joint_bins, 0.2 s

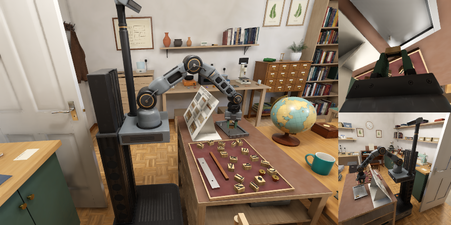R joints -2 49 85 -1 46 -69, 588 18 83, 0 -1 -100, 95 -31 0, 33. Torso joints 578. Base. Camera 153 -907 574, 3 93 -38, 100 -5 -3

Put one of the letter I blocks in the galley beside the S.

109 143 98 129 142 116 74 128 128 128 128
